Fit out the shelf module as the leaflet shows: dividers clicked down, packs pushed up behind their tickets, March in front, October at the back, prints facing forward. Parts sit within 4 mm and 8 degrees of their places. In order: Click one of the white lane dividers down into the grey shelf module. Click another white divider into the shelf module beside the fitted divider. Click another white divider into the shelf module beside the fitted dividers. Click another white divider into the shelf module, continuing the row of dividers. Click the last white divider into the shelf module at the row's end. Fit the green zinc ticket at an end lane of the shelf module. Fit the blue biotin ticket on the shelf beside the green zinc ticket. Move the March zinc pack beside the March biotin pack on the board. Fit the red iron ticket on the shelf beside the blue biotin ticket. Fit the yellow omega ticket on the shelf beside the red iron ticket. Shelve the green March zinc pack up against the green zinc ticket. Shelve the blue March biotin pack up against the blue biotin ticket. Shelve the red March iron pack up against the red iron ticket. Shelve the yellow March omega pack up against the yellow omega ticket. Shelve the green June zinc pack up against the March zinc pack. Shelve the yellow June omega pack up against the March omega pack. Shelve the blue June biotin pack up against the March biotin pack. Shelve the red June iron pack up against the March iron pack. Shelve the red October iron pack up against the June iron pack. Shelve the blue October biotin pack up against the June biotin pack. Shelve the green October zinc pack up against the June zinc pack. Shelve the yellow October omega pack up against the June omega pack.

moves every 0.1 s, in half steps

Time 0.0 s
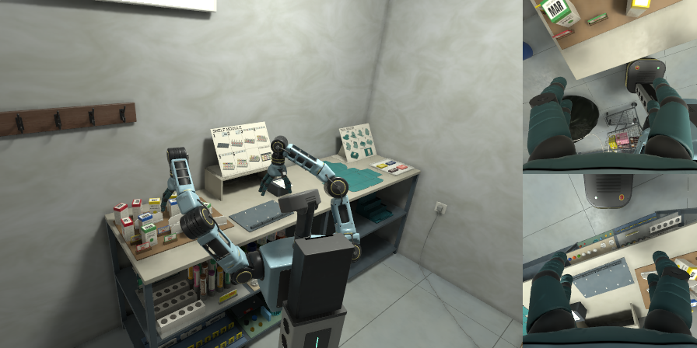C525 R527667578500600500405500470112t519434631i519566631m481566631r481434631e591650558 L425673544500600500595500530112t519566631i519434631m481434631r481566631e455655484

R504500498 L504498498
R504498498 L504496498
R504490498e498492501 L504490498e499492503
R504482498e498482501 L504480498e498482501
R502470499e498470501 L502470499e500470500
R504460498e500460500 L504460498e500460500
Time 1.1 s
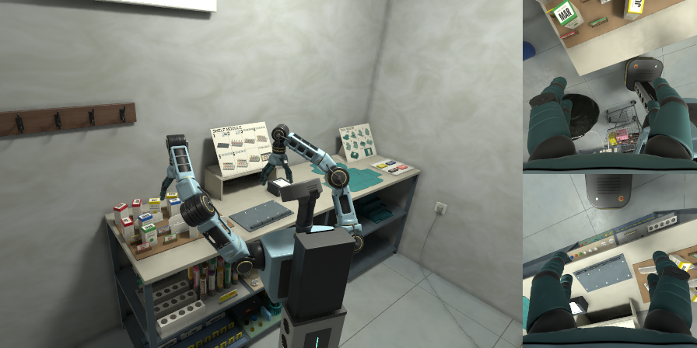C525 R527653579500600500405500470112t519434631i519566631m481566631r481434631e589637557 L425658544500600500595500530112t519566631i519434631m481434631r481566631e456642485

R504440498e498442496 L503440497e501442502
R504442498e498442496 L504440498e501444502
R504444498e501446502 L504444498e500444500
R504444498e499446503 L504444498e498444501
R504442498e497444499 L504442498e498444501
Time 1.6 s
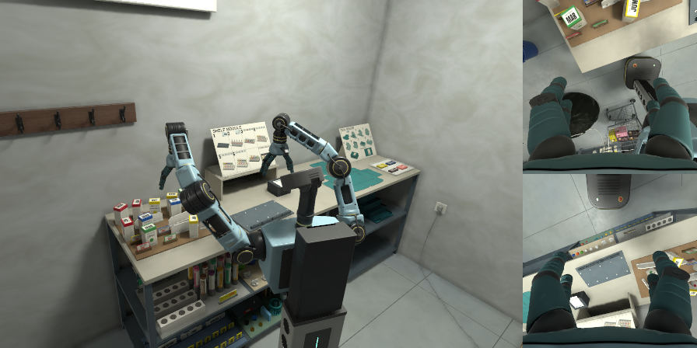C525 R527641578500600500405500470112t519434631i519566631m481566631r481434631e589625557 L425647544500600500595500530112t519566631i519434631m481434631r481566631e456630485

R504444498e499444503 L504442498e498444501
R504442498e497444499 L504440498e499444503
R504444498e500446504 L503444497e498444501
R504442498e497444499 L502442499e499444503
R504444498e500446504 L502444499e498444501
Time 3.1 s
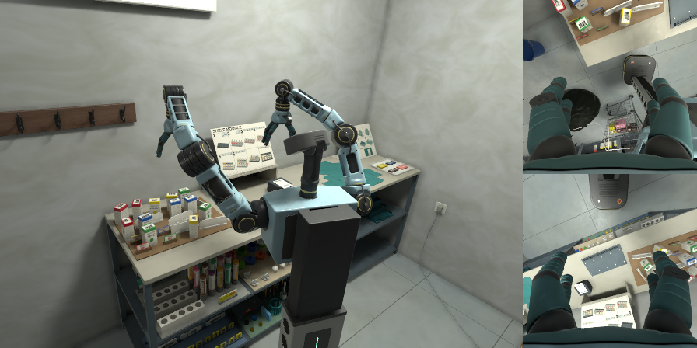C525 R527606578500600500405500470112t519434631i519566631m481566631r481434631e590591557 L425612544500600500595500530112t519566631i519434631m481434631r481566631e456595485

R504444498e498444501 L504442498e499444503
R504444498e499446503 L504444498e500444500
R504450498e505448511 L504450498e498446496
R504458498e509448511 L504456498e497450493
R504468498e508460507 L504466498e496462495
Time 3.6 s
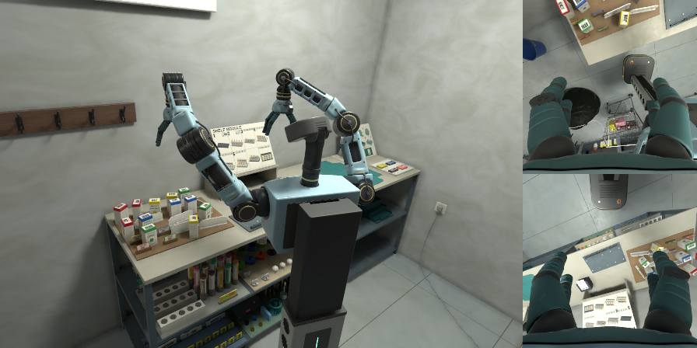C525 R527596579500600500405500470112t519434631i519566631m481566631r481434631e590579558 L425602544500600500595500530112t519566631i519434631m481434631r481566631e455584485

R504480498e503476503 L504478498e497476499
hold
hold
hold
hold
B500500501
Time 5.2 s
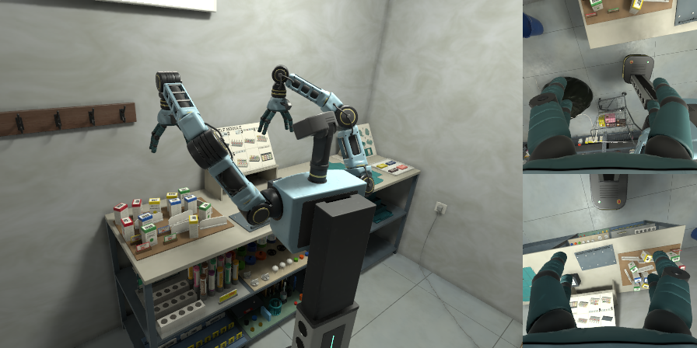C525 R521593572500600500412500452112t519434631i519566631m481566631r481434631e588576564 L427599518500600500588500548112t519566631i519434631m481434631r481566631e469581466

B494481560
B494479564
B493478568
B493476572
B492476575
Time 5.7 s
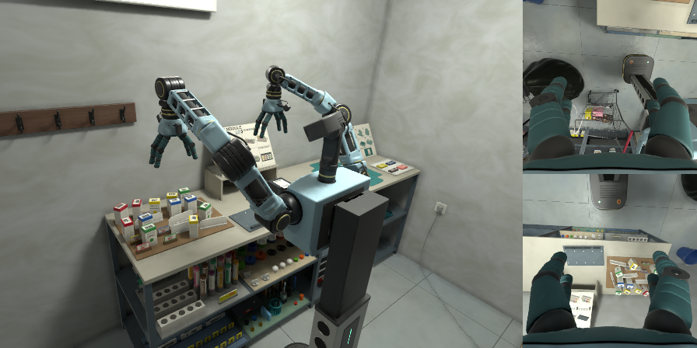C525 R516593563500600500426500433112t519434631i519566631m481566631r481434631e582576571 L437599488500600500574500567112t519566631i519434631m481434631r481566631e490581447

B492474578
B492474581
B493473584
B492472585
B492471587
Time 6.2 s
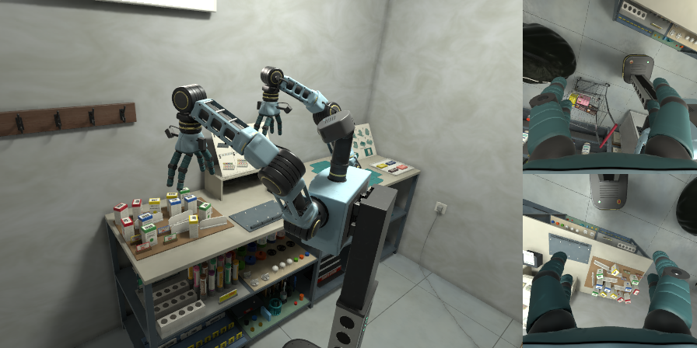C525 R512593549500600500449500414112t519434631i519566631m481566631r481434631e573576577 L459599455500600500551500586112t519566631i519434631m481434631r481566631e522581431

B492471588
B492471589
B491471589
B492471589
B492471589
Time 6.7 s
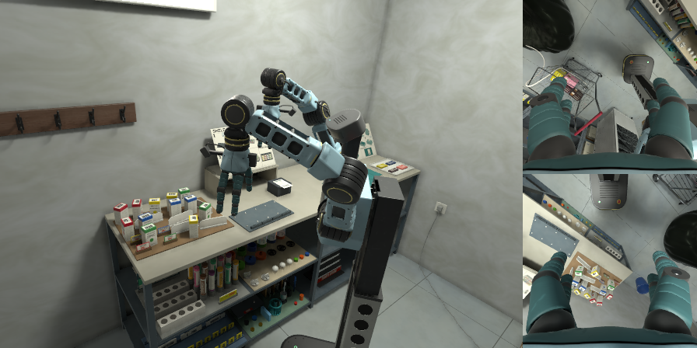C525 R513593534500600500479500402112t519434631i519566631m481566631r481434631e562576580 L493599429500600500521500598112t519566631i519434631m481434631r481566631e560581426

B492471588
B492471587
B492472585
B492473583
B492474580
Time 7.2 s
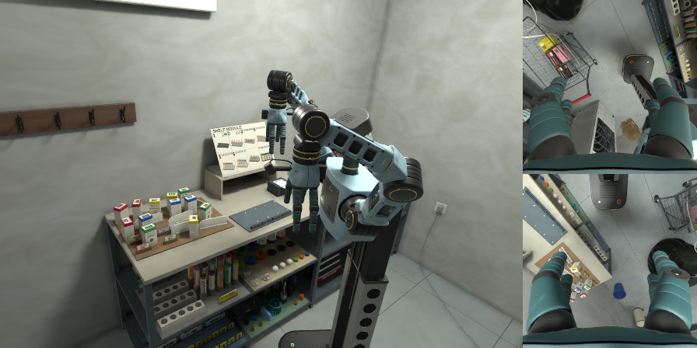C525 R519593521500600500510500401112t519434631i519566631m481566631r481434631e551576580 L532599414500600500490500599112t519566631i519434631m481434631r481566631e597581432

B493475577
B493476574
B493477571
B493478567
B494479563
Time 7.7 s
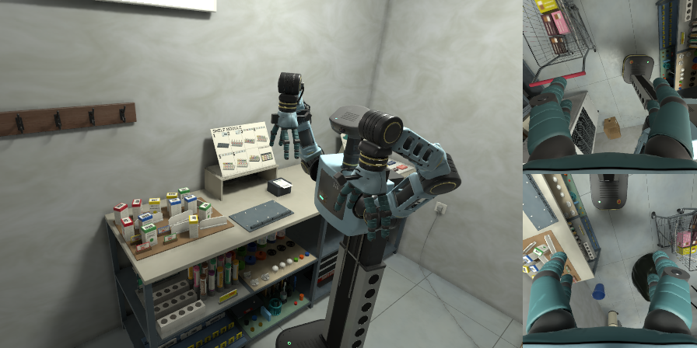C525 R526593512500600500536500407112t519434631i519566631m481566631r481434631e542576577 L567599412500600500464500593112t519566631i519434631m481434631r481566631e625581446

B494481558
B494483554
B495484549
B496486543
B496488538
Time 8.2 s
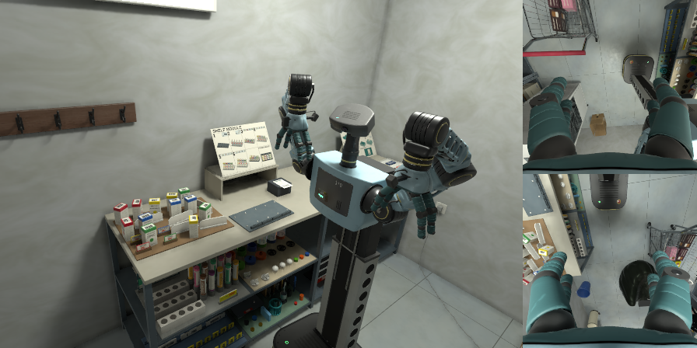C525 R533593506500600500553500415112t519434631i519566631m481566631r481434631e536576573 L592599416500600500447500585112t519566631i519434631m481434631r481566631e642581461

B496490532
B497491527
B498493521
B498495515
B499497508
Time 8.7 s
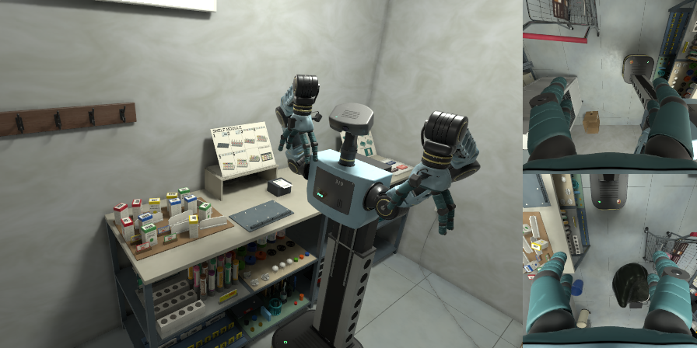C525 R537593504500600500561500421112t519434631i519566631m481566631r481434631e534576571 L604599420500600500439500579112t519566631i519434631m481434631r481566631e650581469

hold
hold
R489514520t500502500i500498500m500498500r500502500
R476530539500502500500t500512500i500488500m500488500r500512500
R457554570500504500500
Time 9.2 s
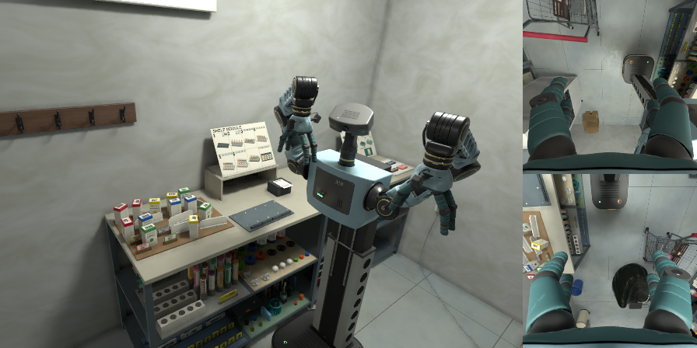C525 R535595506500600500561500421109t519438631i519563632m481563632r481437632e531576574 L604599420500600500439499579112t519566631i519434631m481434631r481566631e650581469

R439574593500506500500t500511500i500489500m500489500r500511500
R428588609500506500500t500511499i500490499m500490499r500510499
R424594613500506500500t500511500i500489500m500489500r500511500
R426598614t500511500i500489500m500489500r500511500
R426598614502504499500t500512500i500488500m500488500r500512500e447550622
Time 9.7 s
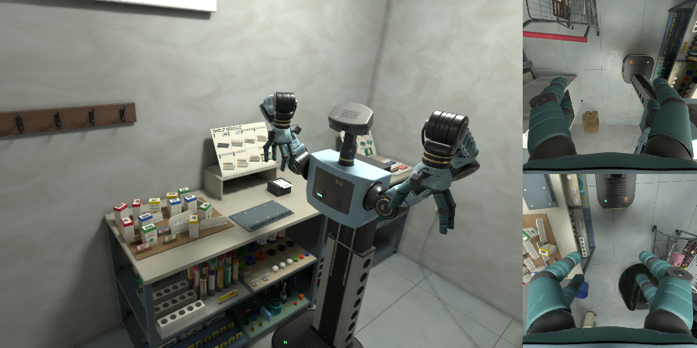C525 R521613526500600499558500418074t519456631i519546631m481546631r481454631e517579600 L604599421500600500439500579112t519566631i519434631m481434631r481566631e650581469

R426598614502506499500t500512500i500489500m500489500r500511500e448566618
R426598614502506499500t500512500i500489500m500489500r500511500e442586611
R426598614502506499500t500512500i500488500m500488500r500512500e442604605
R424598615502506499500t500507500i500488500m500488500r500512500e448620600
R422598614503506501500t500505500i500493500m500493500r500507500
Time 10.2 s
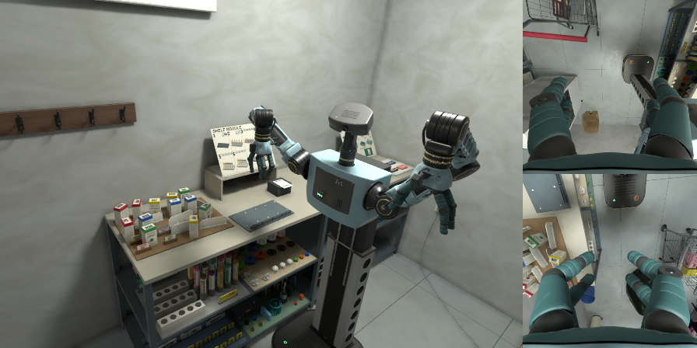C525 R506633549501600499555499416040t519473631i519530632m481530632r481470632e506597623 L604599420500600500439500579112t519566631i519434631m481434631r481566631e650581469

R424598613503506501500t500504500i500494500m500494500r500506500
R424598613503506501500t500504499i500495499m500495499r500505499
R426598614503506501500t500510497i500486496m500486496r500514496
R424598613503506501500t500501500i500498500m500498500r500502500
R424600613503508503500t500498501
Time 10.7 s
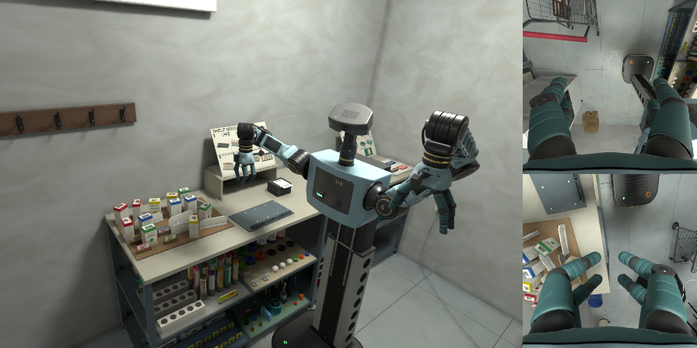C525 R490653571501600498552498414021t519481630i519518630m481518630r481482630e505626642 L604599421500600500439500579112t519566631i519434631m481434631r481566631e650581469

R424600613503508503500e547616556
R424600615
R425598617505508502500
R423596618i500501500m500501500r500499500e565546541
R425596617505508502500
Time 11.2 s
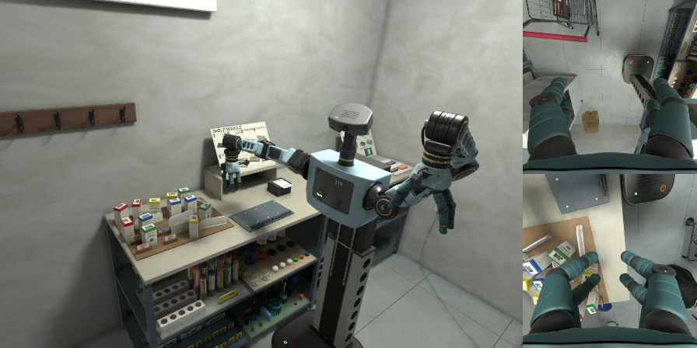C525 R474674593501600498548498412030t519477631i519523631m481523631r481477631e516646652 L604599421500600500439500579112t519566631i519434631m481434631r481566631e650581469

R427592612
R440578595503506503500
R453558571
R474534545
hold
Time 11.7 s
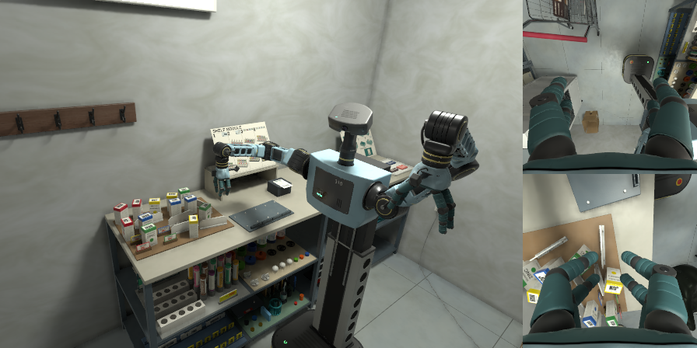C525 R462689611501600499545499411030t519477631i519523631m481523631r481477631e523648655 L604599421500600500439500579112t519566631i519434631m481434631r481566631e650581469

hold
R499500503
hold
hold
hold
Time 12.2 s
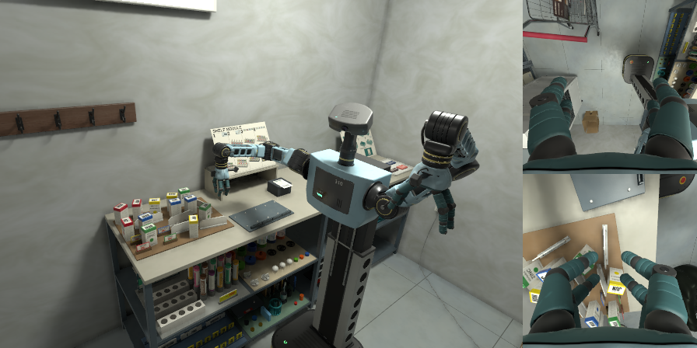C525 R462690612500600500545500410030t519477631i519523631m481523631r481477631e523648656 L604599421500600500439500579112t519566631i519434631m481434631r481566631e650581469

hold
hold
hold
R504496500
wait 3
R500518504
R496542511
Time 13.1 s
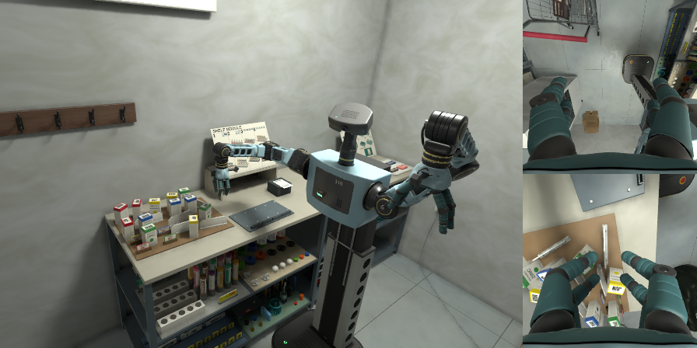C525 R462690612500600500545500410030t519477631i519523631m481523631r481477631e523648656 L604599421500600500439500579112t519566631i519434631m481434631r481566631e650581469

R491578515e508506503
R490606517e504508500
R491626515e499506498
R496630511e493486499
R499610507e485480496
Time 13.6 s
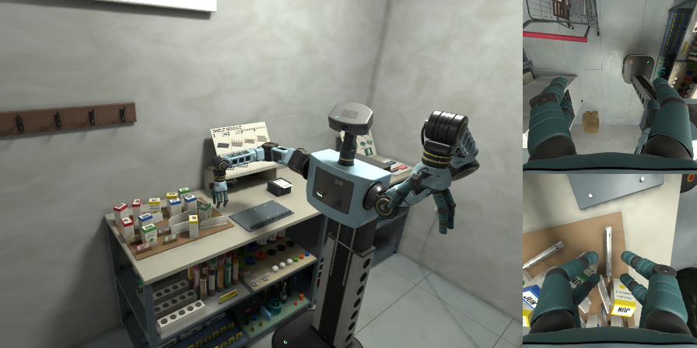C525 R459711614501600500545500410030t519477631i519523631m481523631r481477631e523648656 L604599421500600500439500579112t519566631i519434631m481434631r481566631e650581469

R502584504e485476496
R503548501e490482498
Re495492498
R504506500
R503500501
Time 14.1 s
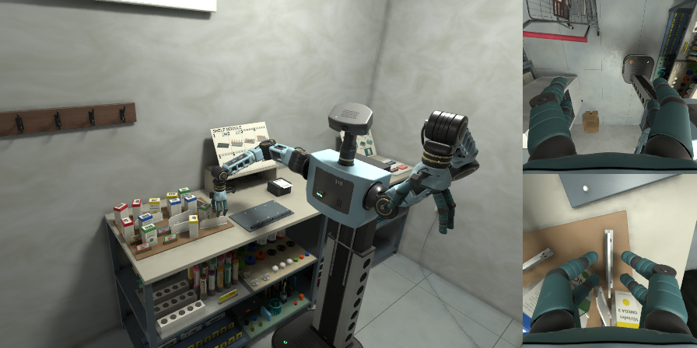C525 R459722615500600500545500411030t519477631i519523631m481523631r481477631e521645655 L604599421500600500439500579112t519566631i519434631m481434631r481566631e650581469

hold
hold
hold
hold
R503514503t500505500i500494500m500494500r500506500
R504528505e489488496
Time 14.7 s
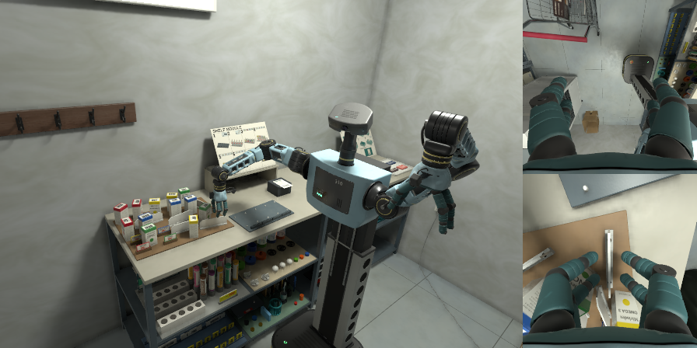C525 R459722615500600500545500411029t519478631i519522631m481522631r481478631e521645655 L604599421500600500439500579112t519566631i519434631m481434631r481566631e650581469

R504538505t500506500e487482495
R503536503t500506500i500494500m500494500r500506500
R503524501t500506500i500494500m500494500r500506500
Rt500506500r500506500
Rt500506500i500494500m500494500r500506500
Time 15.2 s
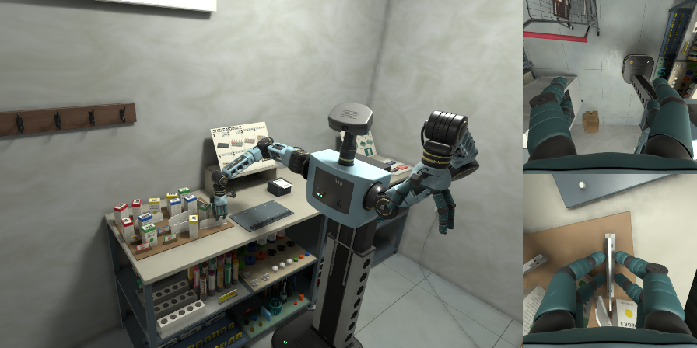C525 R460729615500600500545500410010t519487631i519513631m481513631r481487631e519643654 L604599421500600500439500579112t519566631i519434631m481434631r481566631e650581469

Rt500506500i500494500m500494500r500506500
Rt500506500i500494500m500494500r500506500
Rt500505500i500494500m500494500r500506500
Rt500506497i500491496m500491496r500509496
Rt500517490i500474484m500474484r500525484
Rt500527481i500461469m500461469r500538469
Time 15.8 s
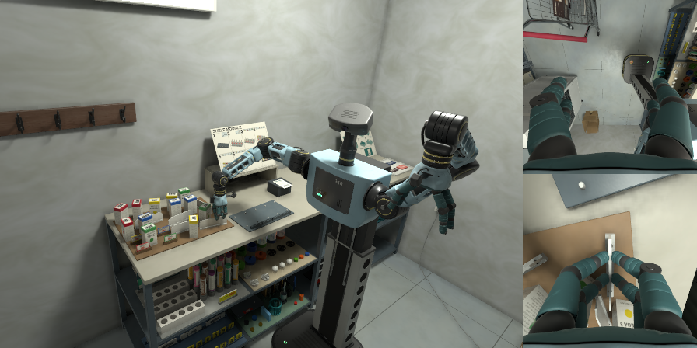C525 R460729615500600500545500411000t519493631i519508631m481508631r481493631e519643654 L604599421500600500439500579112t519566631i519434631m481434631r481566631e650581469

R503496501t500529479i500459464m500459464r500540465
R503480501t500528480i500460465m500460465
R503458501
R502424499
R503392501
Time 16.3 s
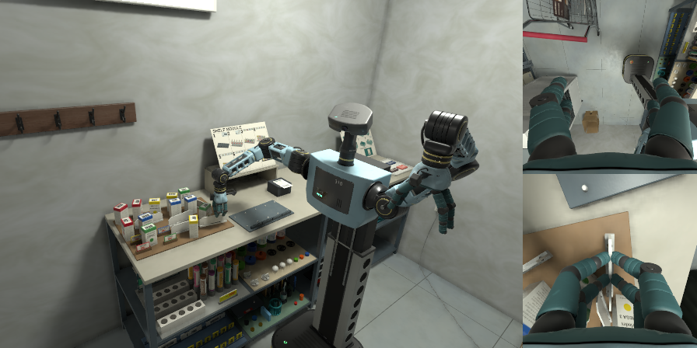C525 R460723615500600500545500410000t519494630i519507631m481507631r481494631e521643655 L604599421500600500439500579112t519566631i519434631m481434631r481566631e650581469

R505364502500490500500
R514354507500474500500
R527378516502442499500
R541416523502412499500e543508518
R551456530501392497500e550510519
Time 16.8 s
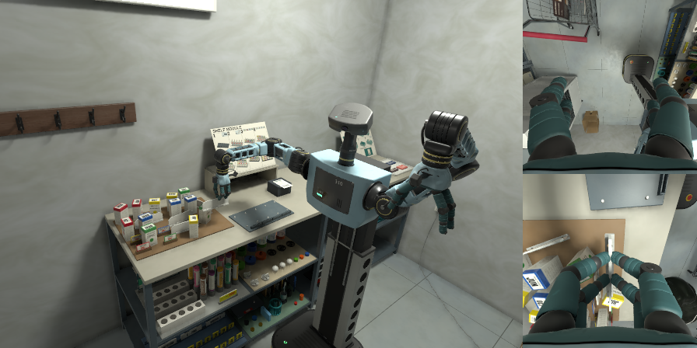C525 R463698617499600500566501425000t519494630i519507631m481507631r481494631e528643659 L604599421500600500439500579112t519566631i519434631m481434631r481566631e650581469

R553480531501384497500e551514516
R554494533501382497500e558512518
R554498533500380500500e559506515
R556500532500380500500e560508512
R556504532500380500500e561506510
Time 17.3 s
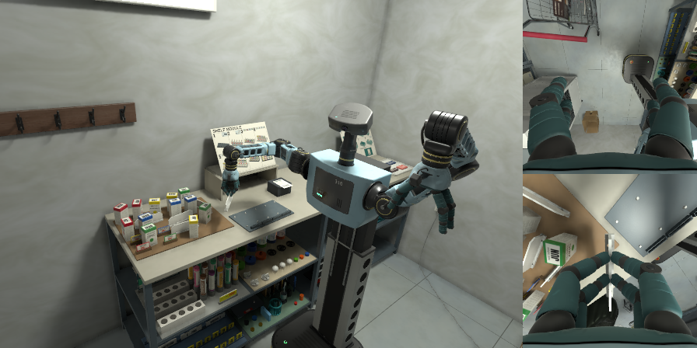C525 R474696624499600500600501498000t519494630i519507631m481507631r481494631e540645662 L604599421500600500439500579112t519566631i519434631m481434631r481566631e650581469

R553524531500382500500e561504508
R550552528500390500500e557502505
R538592522501418497500e539500504
R524618514499450498500e516502502
R511616506e496500500
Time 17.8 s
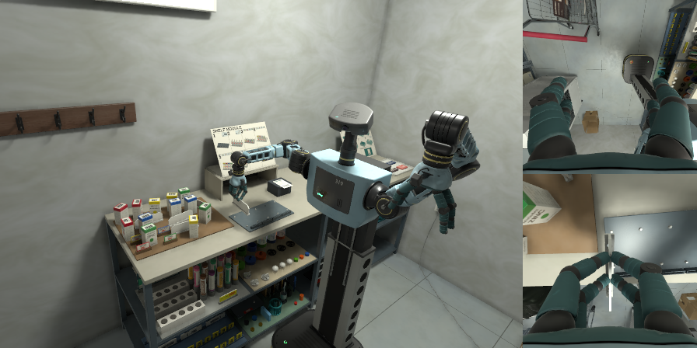C525 R482709629500600500579500561000t519494630i519507631m481507631r481494631e550646663 L604599421500600500439500579112t519566631i519434631m481434631r481566631e650581469

R505592502500492500500t500527482e491504500
R503556501
hold
hold
hold
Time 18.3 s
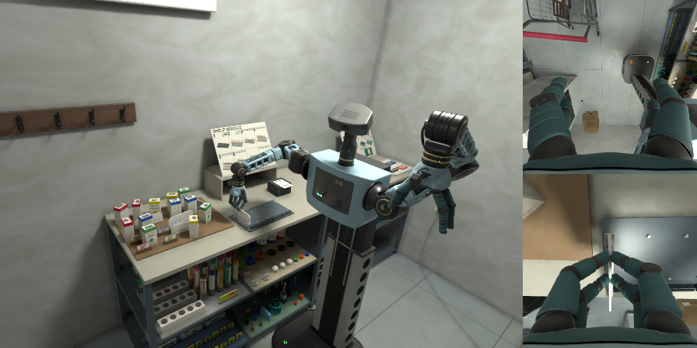C525 R483721629501600500577499564000t519494630i519507631m481507631r481494631e548646663 L604599421500600500439500579112t519566631i519434631m481434631r481566631e650581469

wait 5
R500500500
hold
hold
hold
R498508510500498500500t500526482i500460464r500539466
R496518515499496498500
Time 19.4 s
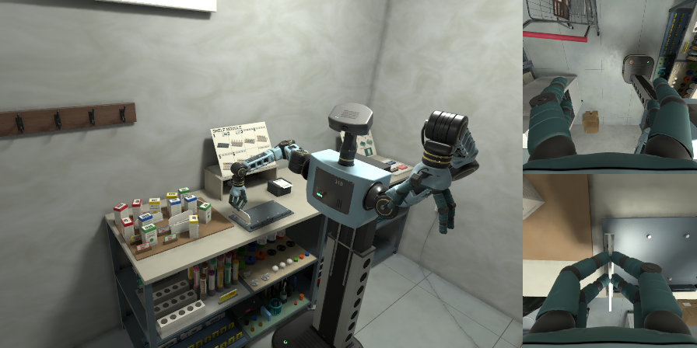C525 R482721629500600500577500564000t519494630i519507631m481507631r481494631e548646663 L604599421500600500439500579112t519566631i519434631m481434631r481566631e650581469

R496526515
R498526510
R500526504
R503524501
R503524501
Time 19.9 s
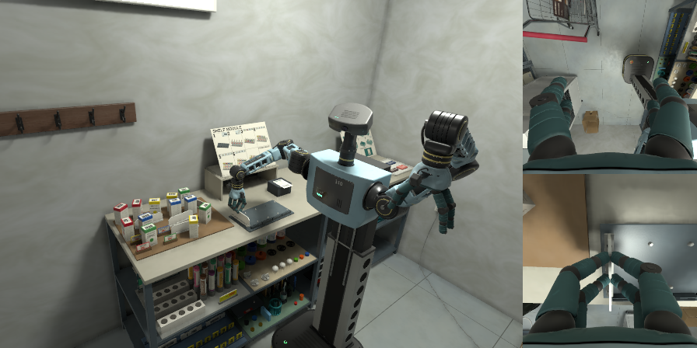C525 R482727631502600500576499565000t519494630i519507631m481507631r481494631e546646663 L604599421500600500439500579112t519566631i519434631m481434631r481566631e650581469

R502522499e495508498
R500516500
hold
R501506502
R501502502
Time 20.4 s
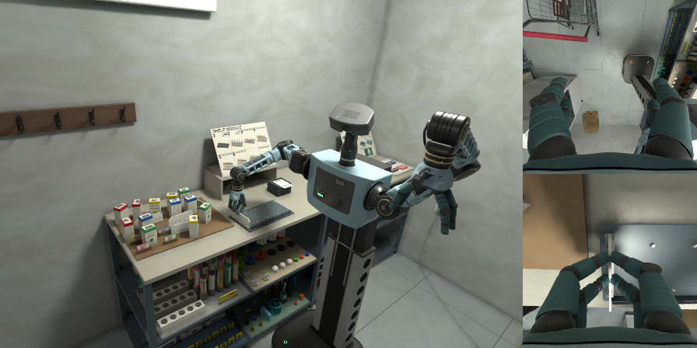C525 R482728631501600500576499565000t519494630i519507631m481507631r481494631e545647663 L605599420500600500439500579112t519566631i519434631m481434631r481566631e650581469

hold
hold
hold
R501500502
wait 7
Rt500525484i500461467m500461467r500538468
Rt500513493i500478487m500478487r500521487
R500500500t500499500i500501500m500501500r500499500
Rt500498500i500503500m500503500r500498500
Rt500496500i500504500m500504500r500496500
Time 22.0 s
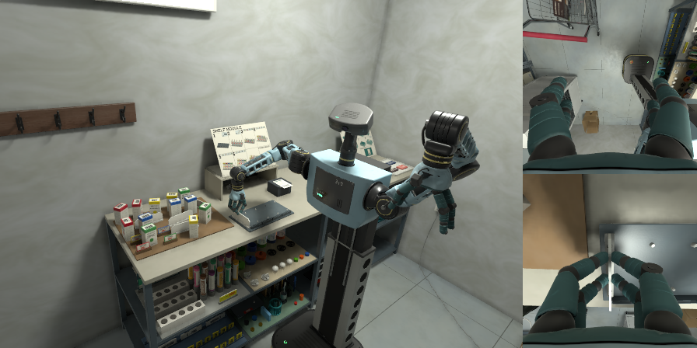C525 R482728631501600500576499565001t519492630i519509631m481509631r481492631e546647663 L604599421500600500439500579112t519566631i519434631m481434631r481566631e650581469

Rt500489500i500511500m500511500r500489500
Rt500488501i500512500m500512500r500488500
Rt500492501i500508500m500508500r500491500
Rr500496500
hold
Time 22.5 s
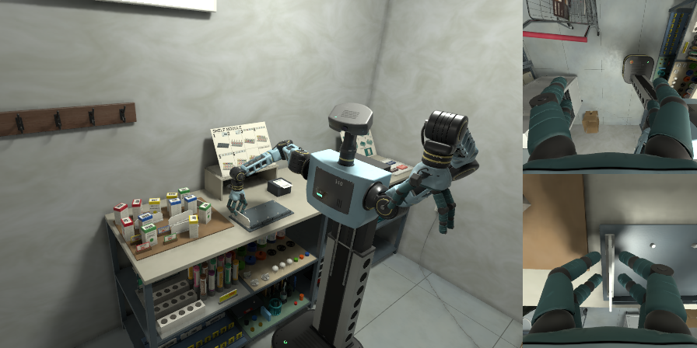C525 R482728631501600500576499565023t519480631i519520631m481520631r481480631e545647663 L604599421500600500439500579112t519566631i519434631m481434631r481566631e650581469

hold
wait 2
R501484502
R503462501
R501426502e519494503
R497392503e523496503
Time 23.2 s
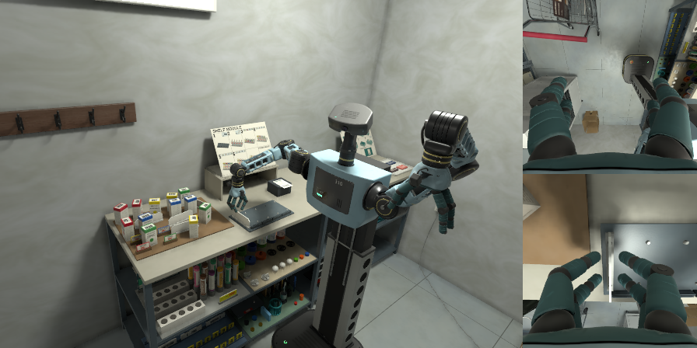C525 R482721631501600500576499565023t519480631i519520631m481520631r481480631e547646663 L604599421500600500439500579112t519566631i519434631m481434631r481566631e650581469

R468386512500494500500
R428404530500488500500
R386438544500482500500
R361468556500478500500e389490477
R349490559501476502500e382488467
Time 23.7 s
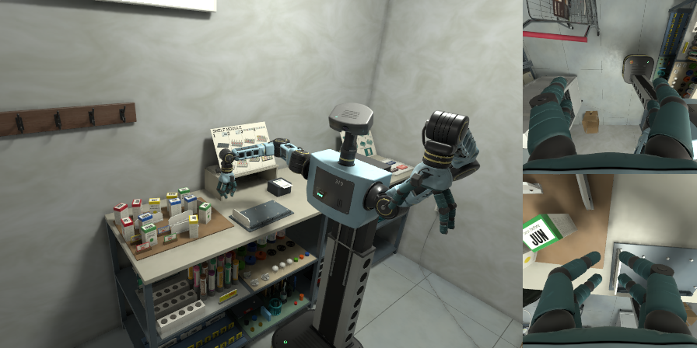C525 R464706639502600499569499573023t519480631i519520631m481520631r481480631e538644662 L604599421500600500439500579112t519566631i519434631m481434631r481566631e650581469

R347502560502474504500e372486454
R364530552502478504500
R390568543502482504500
R428588530502488505500
R461586520
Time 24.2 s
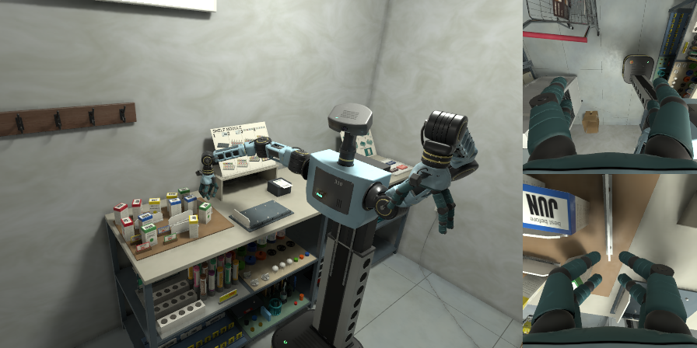C525 R440717647502600499559500581024t519480631i519520631m481520631r481480631e514641651 L604599421500600500439500579112t519566631i519434631m481434631r481566631e650581469

R485562511
R499536507
hold
hold
hold
